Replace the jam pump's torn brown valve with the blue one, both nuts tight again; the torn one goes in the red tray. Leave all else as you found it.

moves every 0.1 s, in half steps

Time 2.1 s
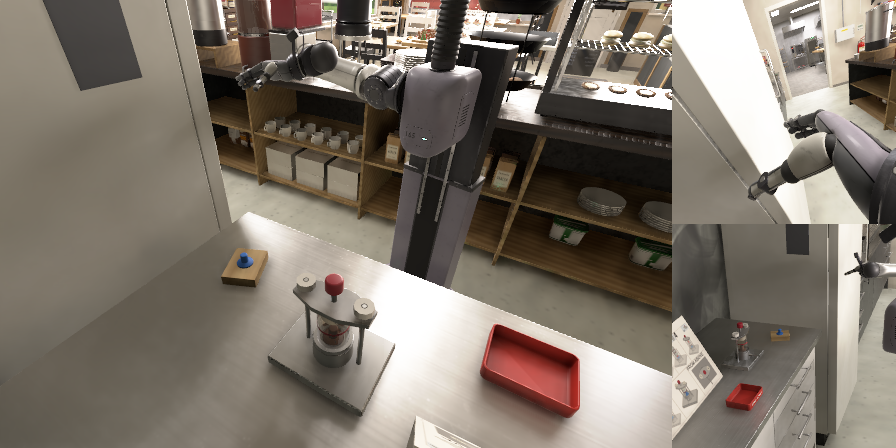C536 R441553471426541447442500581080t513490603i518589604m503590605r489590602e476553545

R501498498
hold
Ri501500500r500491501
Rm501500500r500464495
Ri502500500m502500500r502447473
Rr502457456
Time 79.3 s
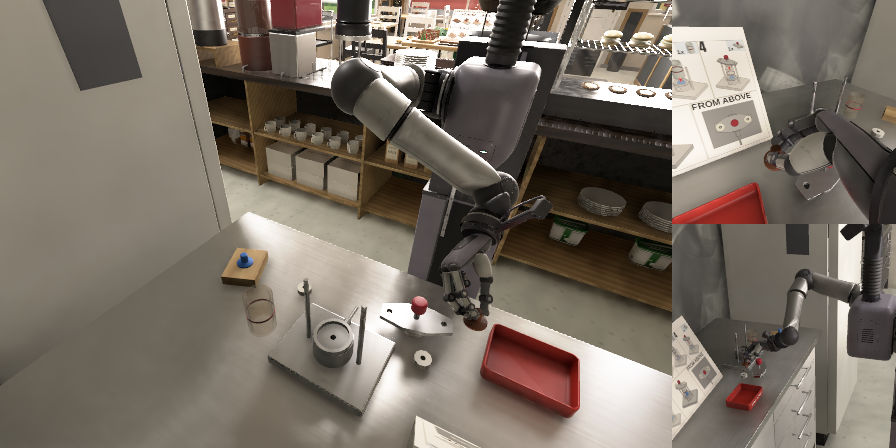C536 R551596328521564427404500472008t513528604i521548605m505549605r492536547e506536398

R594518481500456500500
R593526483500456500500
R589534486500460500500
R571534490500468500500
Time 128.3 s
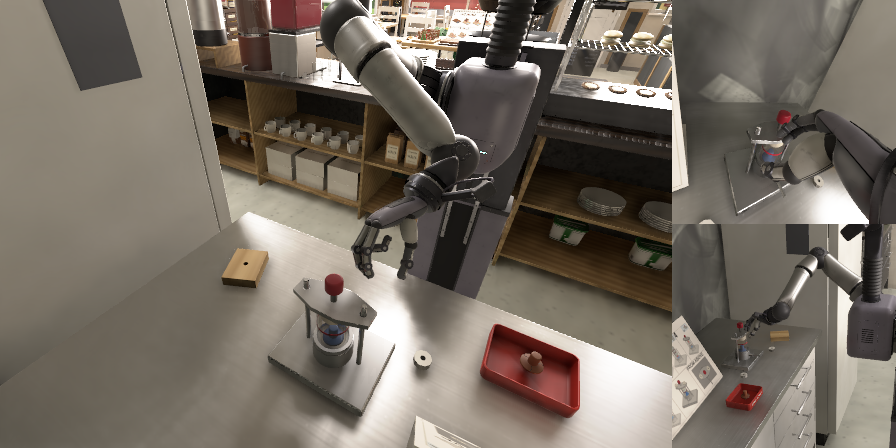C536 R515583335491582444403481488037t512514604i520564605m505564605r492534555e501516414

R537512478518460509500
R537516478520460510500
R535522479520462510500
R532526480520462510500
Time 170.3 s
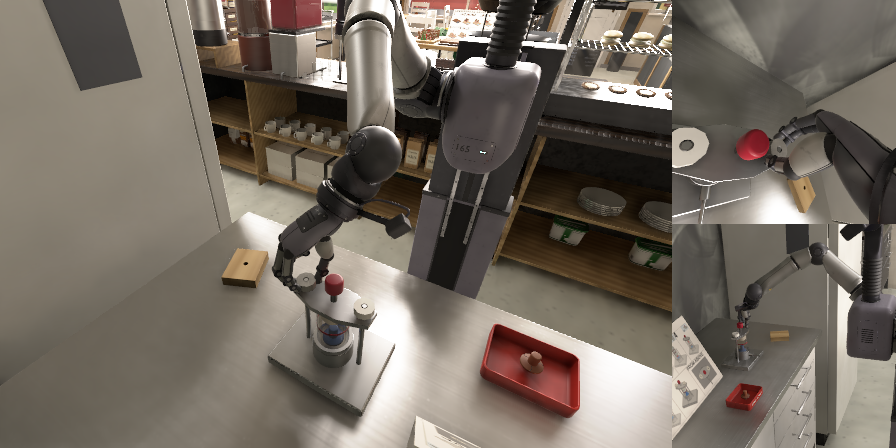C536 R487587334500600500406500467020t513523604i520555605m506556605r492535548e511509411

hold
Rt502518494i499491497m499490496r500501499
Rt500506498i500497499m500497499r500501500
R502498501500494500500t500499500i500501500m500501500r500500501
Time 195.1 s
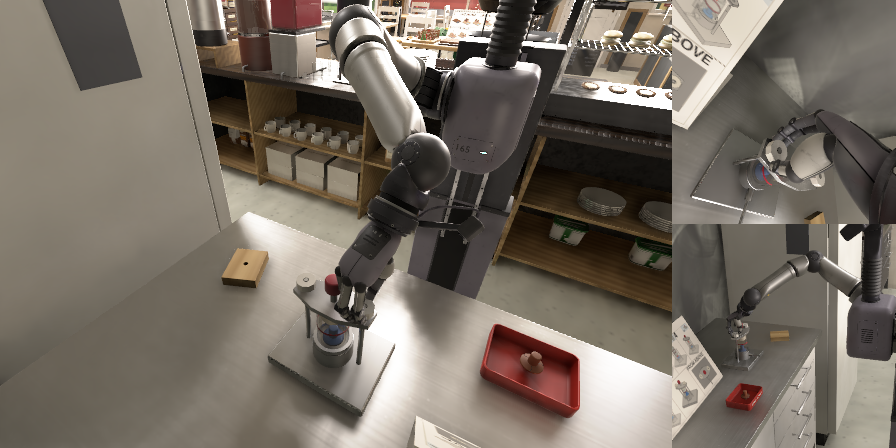C536 R507587321500600500428500430020t504522603i521553605m506556606r492535548e505518408

Rt500498500i500503500m501502500
Rt501497500i499503500m500503500
Rt503493500i500508500m499508500r500500501
Rt505494501i499509500m499506500r500500504
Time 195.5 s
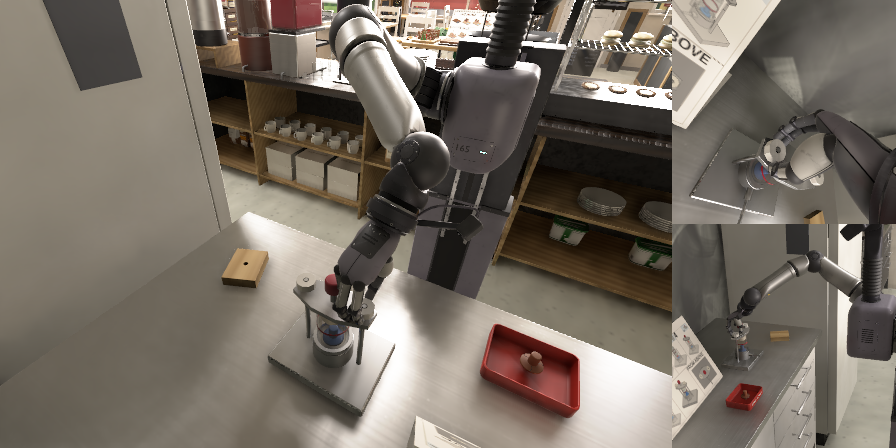C536 R507587322500600500428500431028t505518604i521558605m506560606r492534549e505518408

Rt506497501i499507500r500500505
Rt505499501i499502500
Rr500500503
Rt502501500
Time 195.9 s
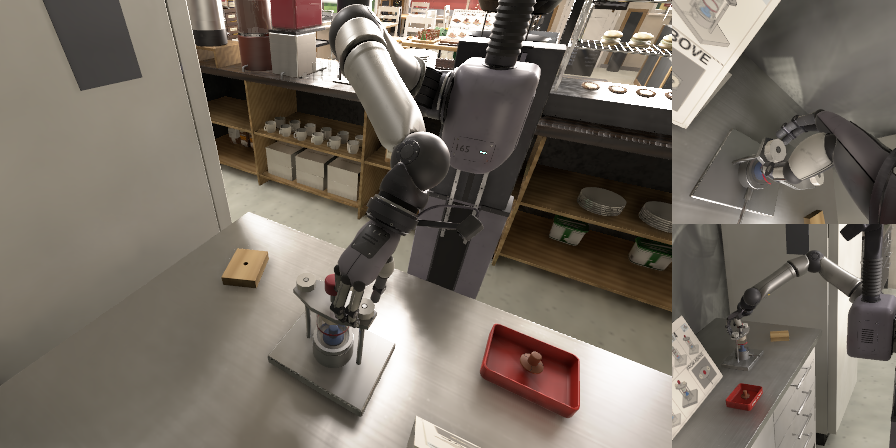C536 R507587322500600500428500431037t511514605i520564605m506564606r492534554e505518408

hold
hold
R504484502
R502466501500498500500
R496446505500494500500
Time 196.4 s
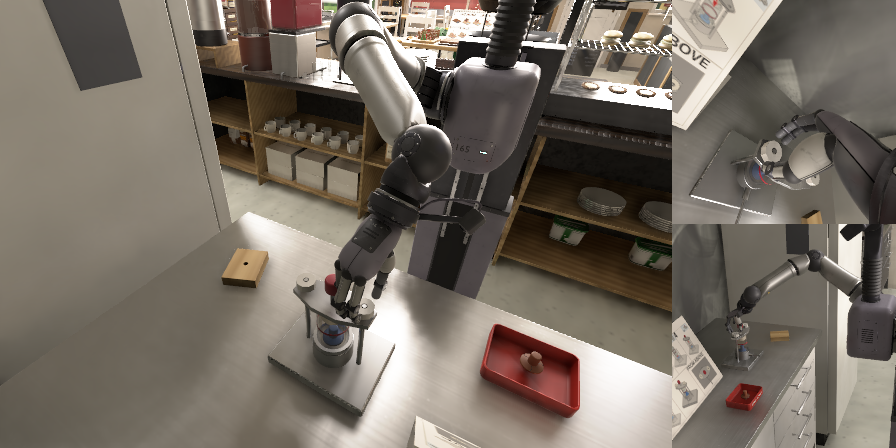C536 R507584322500600500428500430036t512515604i520563605m506564606r492534555e505517409

R489436508500488500500
R481444515500478500500
R473458518500468500500t501499500i500501500m500501500
R467474522500462500500
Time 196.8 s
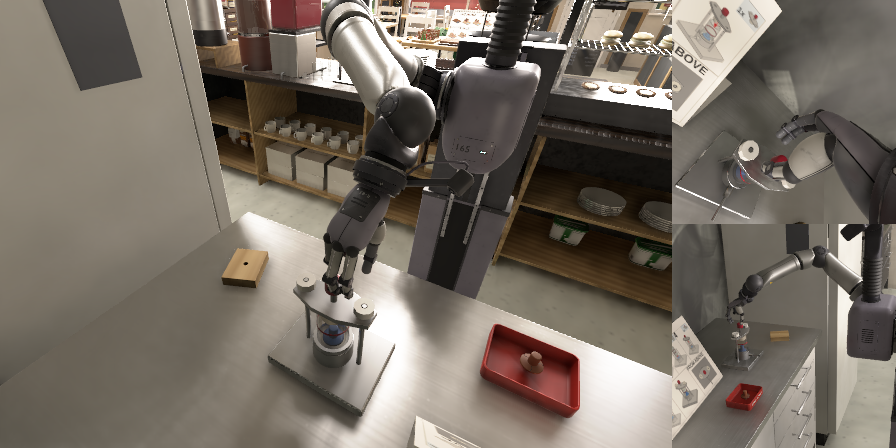C536 R503575324500600500437500422036t512515604i520564605m506564606r492534555e501515415

R464480525500460500500
R460488527500458500500
R456496527500458500500
R457504528500458500500
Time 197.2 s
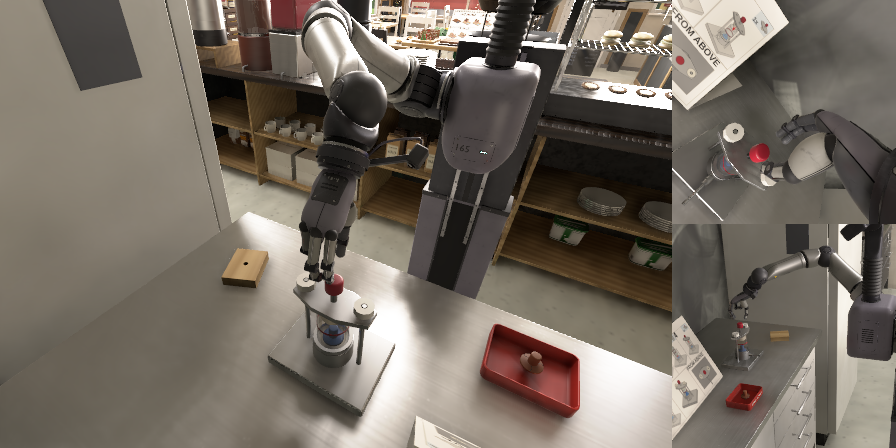C536 R495573329500600500462500407037t513514605i520564605m506565606r492534555e493517423

R459508525500460500500
R464510523500462500500
R471510519500466500500
R477510515500472500500
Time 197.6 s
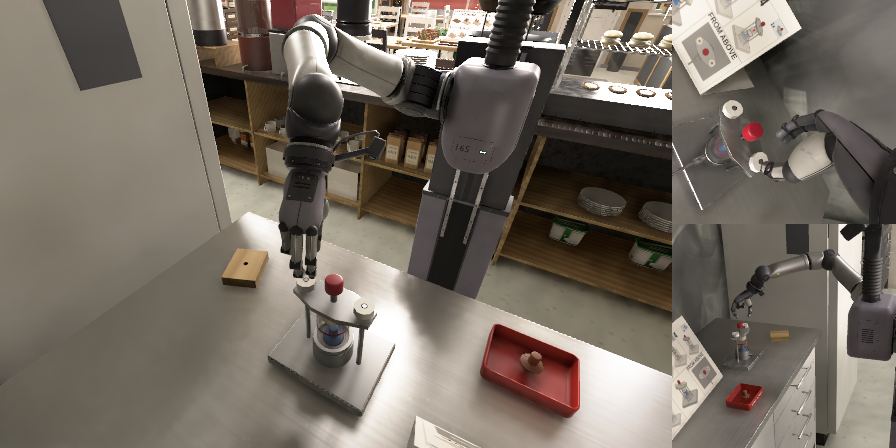C536 R488575333500600500484500401037t513514605i520564605m506565606r492534555e486523430

R486506511500480500500
R492502507
hold
R502498501
hold
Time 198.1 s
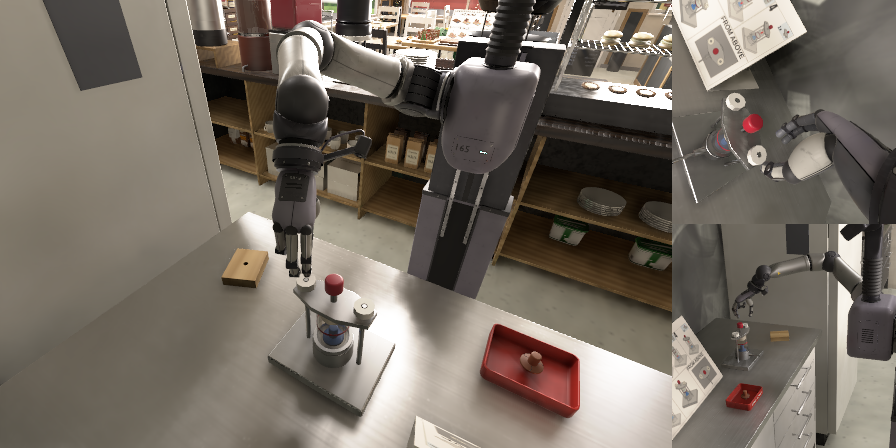C536 R486575334500600500491500400037t513514605i520564605m506565606r492534555e484526431

hold
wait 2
R504514500
R504528500
R504542502
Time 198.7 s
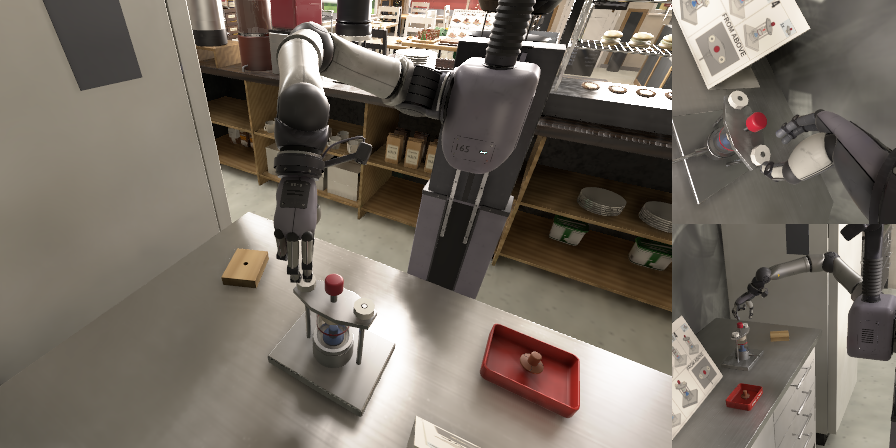C536 R487579334500600500490500400037t513514605i520564605m506565606r492534555e484527431

R502544501
R502542501
R502536501t500504500i500496500m500495500
R504522502499498502500t500505500i500495500m500494500
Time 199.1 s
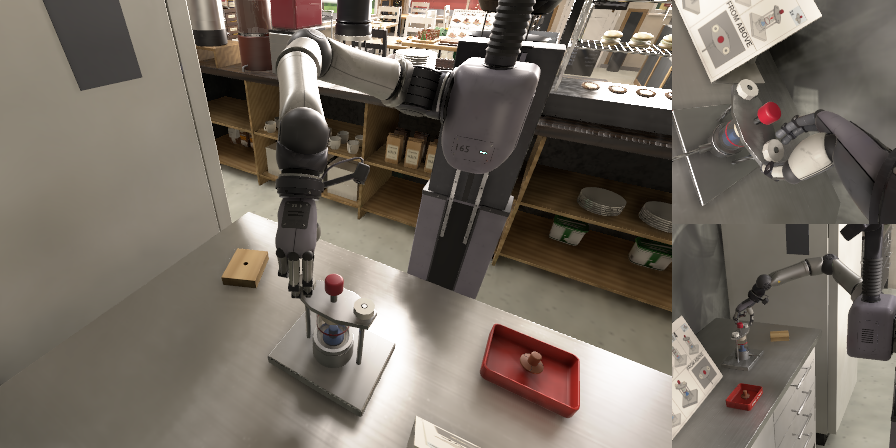C536 R486585334500600500490500400036t513515605i520564605m506564606r492534555e483529430

Rt500505500i500495500m500494500
R503500499t500505500i500495500m500494500
Rt500504500i500495500m500494500
Rt500504500i500495500m500499499
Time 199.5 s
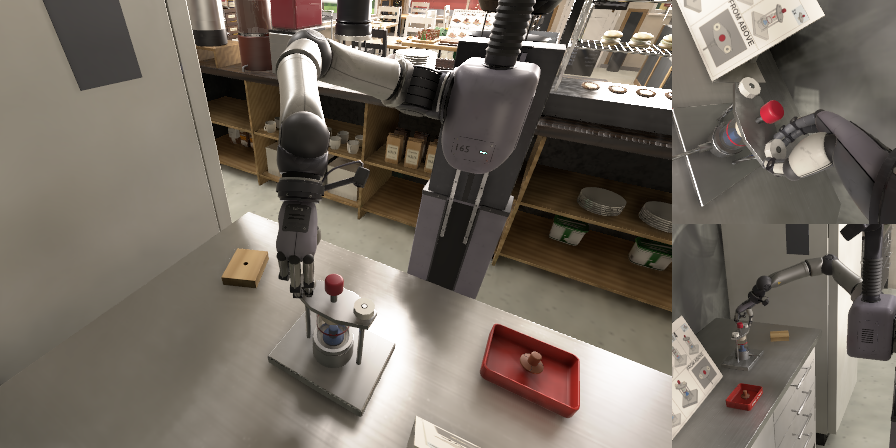C536 R486587333500600500491500400024t513520605i520557606m506557606r492534555e483530430

R504498502500506500500t500501500i500499500m500498499
R504498502500534500500t501513497i499495498m499493497r500500499
R504498502500566500500t502523492i498489496m499487495r500500497
R504498502500588500500
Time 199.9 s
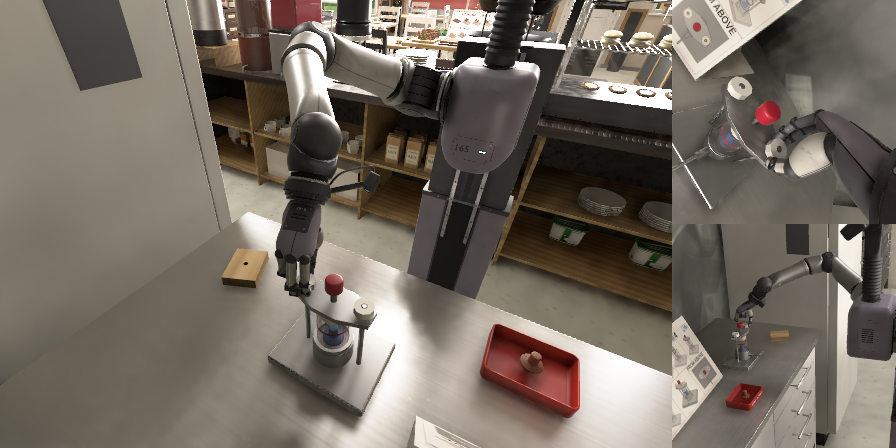C536 R487587334500600500467500406020t510523604i520556605m505556605r492534553e485526429

R502496501500596500500
R500496500500598500500t507523491i498488496m499486494r500500498
R500496500499592502500t510526490i498487496m499485494r500500498e542482445
R502496501499564502500t512527489i498487496m499484493r500500498
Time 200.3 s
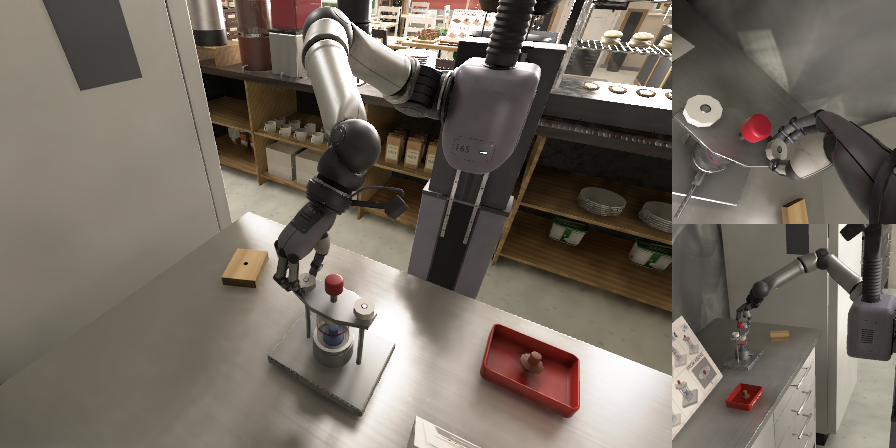C536 R487587333500600500421500438018t506524603i520554605m505555605r492534551e493520421

R502496501499534502500t513528489r500500498
Rt515528488r500500498
hold
Rt516529488r500501498
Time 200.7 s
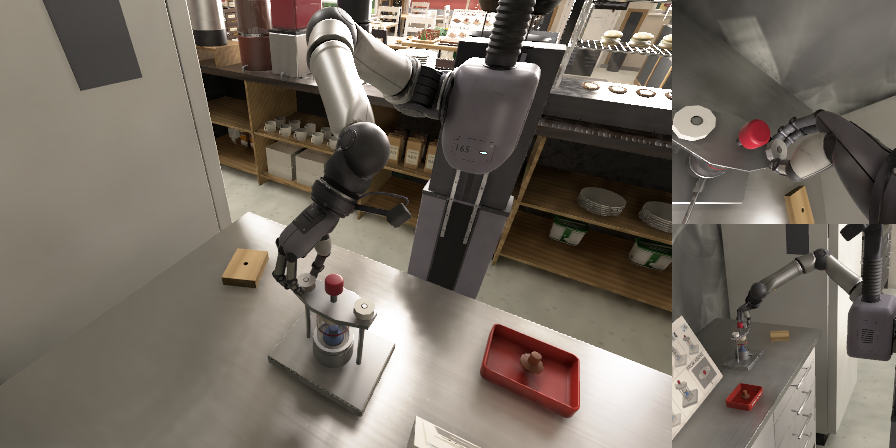C536 R487587333500600500416500445018t505524603i521553605m505555605r492534549e495520418

hold
hold
Rt509515496i498494498m500492497
Rt499500500i500499500m500499500r500499501
Rt500499500i500501500m500501500
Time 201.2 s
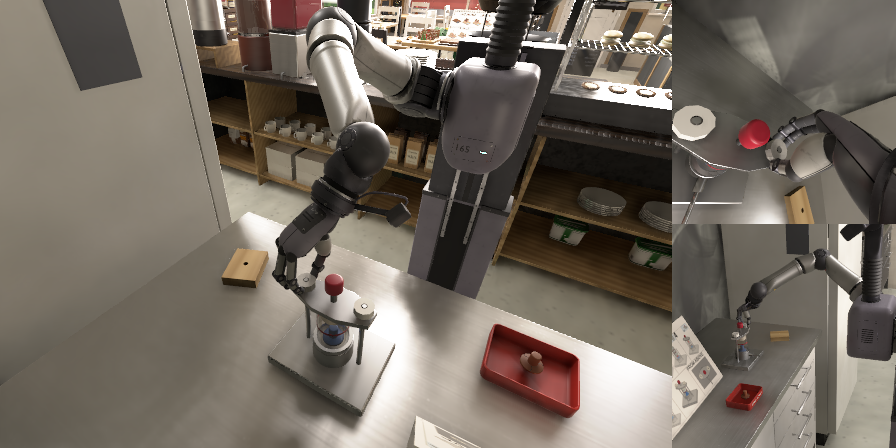C536 R486587333500600500417500445019t505523604i521554605m505555605r492535548e494520418

Rt500498500i500503500m500503500
R504498502500500500500t501497500i500504500m500504500
R504498502t503492500i500508500m500508500r500500502
Rt505493500i499507500m500505500r500500504
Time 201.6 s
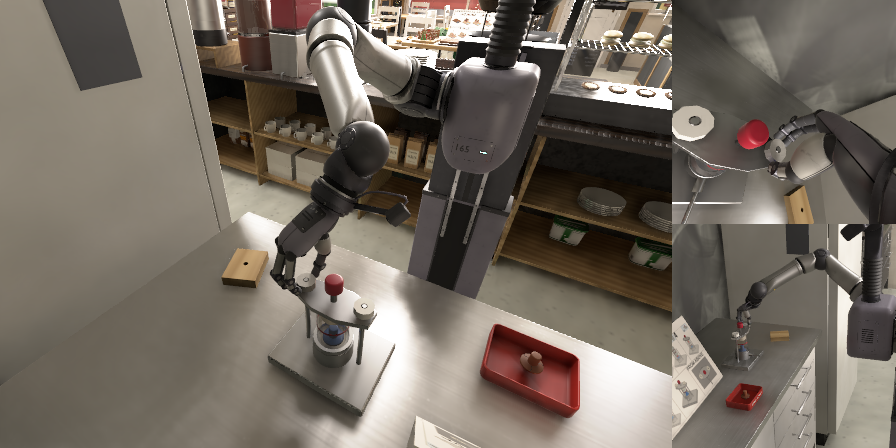C536 R486587334500600500416500445029t506518604i521559605m505560605r492534549e495519418

Rt505496500r500500505
Rt504500501m500501500r500500504
Rt503501501r500500503
hold
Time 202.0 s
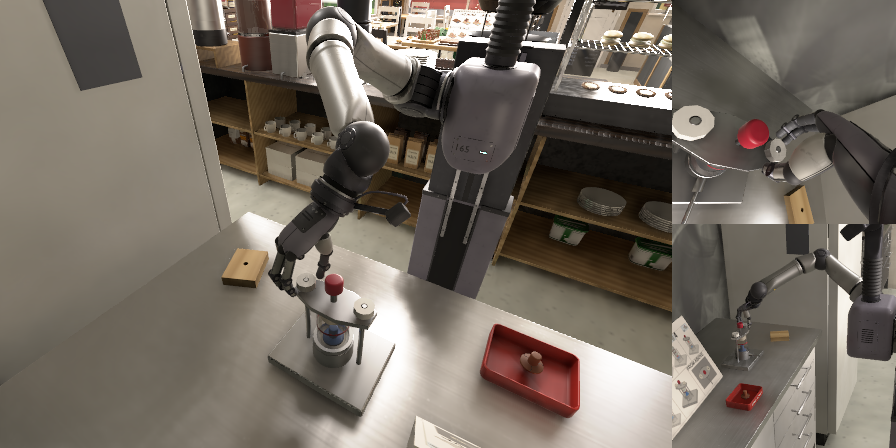C536 R486587334500600500416500445036t512515605i520564605m505564605r492534555e494519418

hold
R504486502
R504470502
R507446508
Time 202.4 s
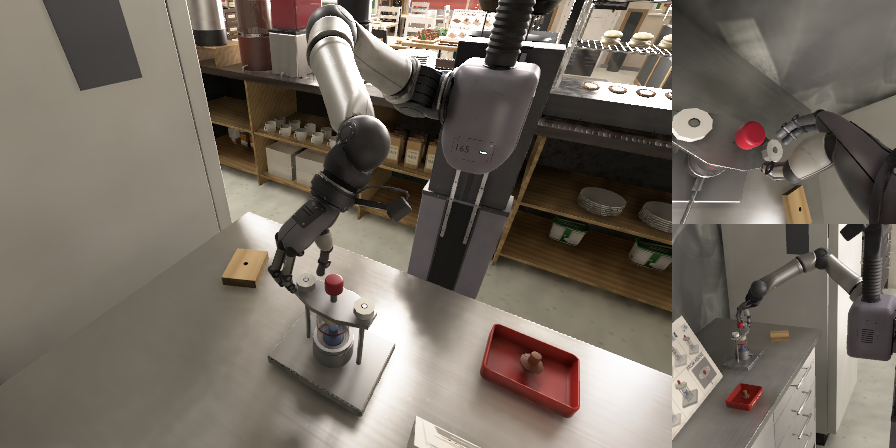C536 R487584334500600500416500445036t512515605i520564605m505564605r492534555e495519419

R512428517
R526426542
R538432563t500496500i500504501m500504500
R545444573t500488500i500512501m500512500
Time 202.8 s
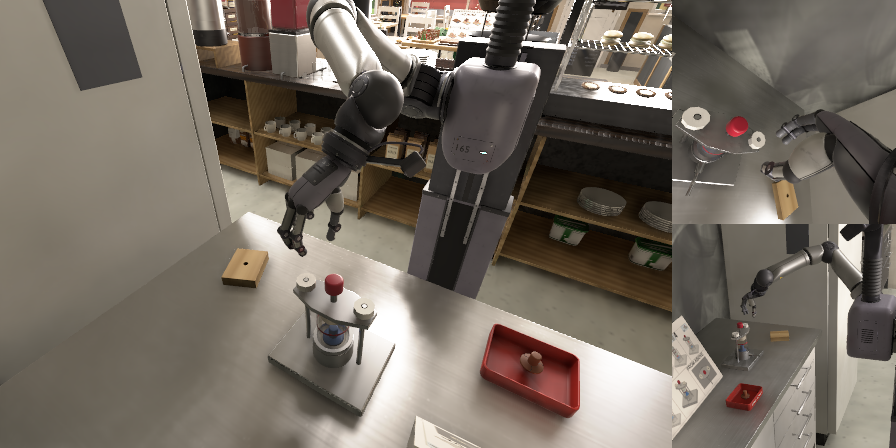C536 R491572342500600499416499445040t512513605i520566606m505566606r492534555e494513426

R542454569t500483500i500516500m500516500
R533466552
R523476536
R514486518
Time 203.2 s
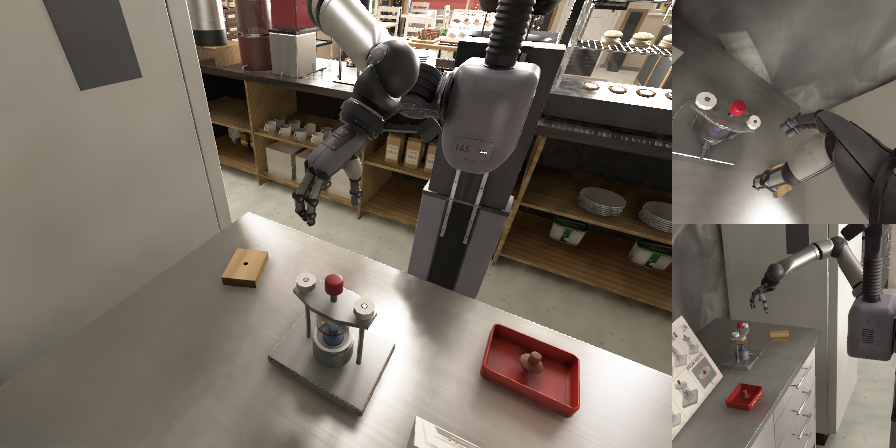C536 R496566351499600499416499445069t512498605i520580605m505580606r492534555e494508435

R507494508
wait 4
R503498499
R504498497
hold
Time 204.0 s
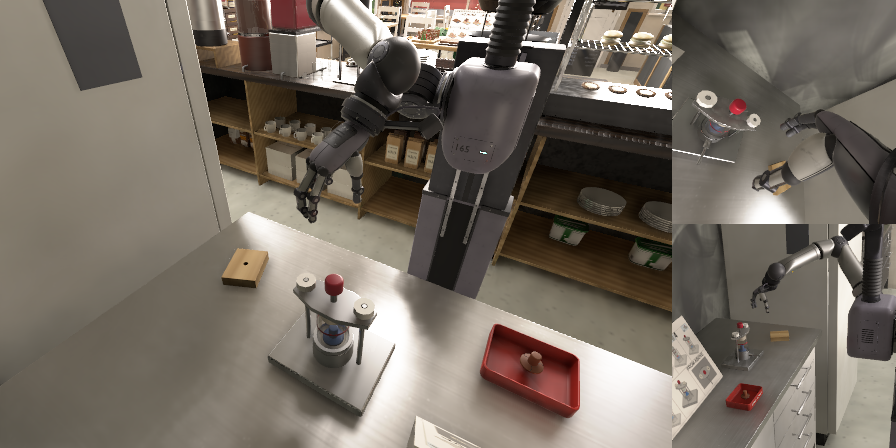C536 R496565351500600500416500445070t512497605i520580605m505580605r492534555e494508436

hold
hold
hold
hold
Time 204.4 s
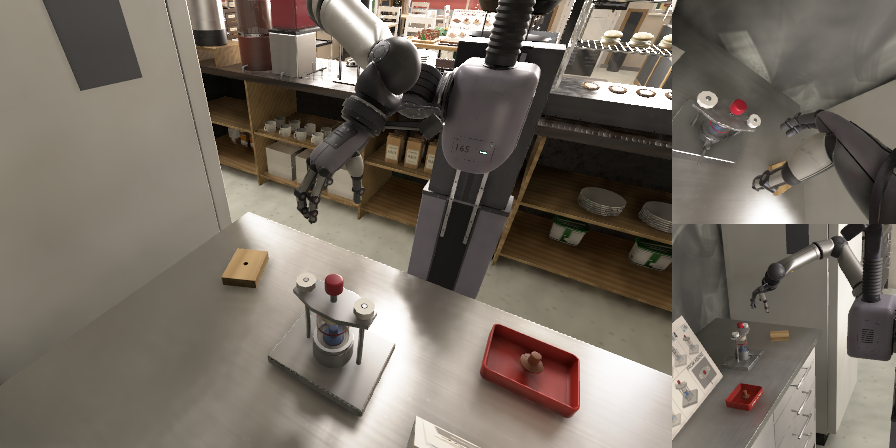C536 R496565351500600500416500445070t512497605i520580605m505580605r492534555e494508436

hold
hold
hold
hold
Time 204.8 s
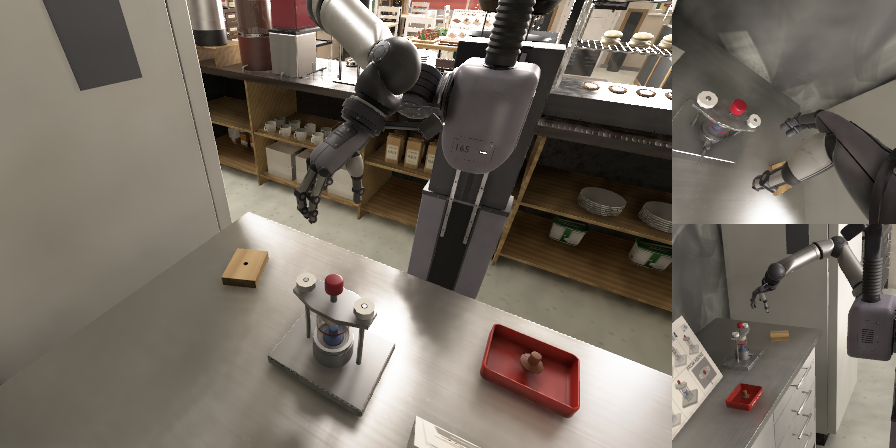C536 R496565351500600500416500445070t512497605i520580605m505580605r492534555e494508436

done
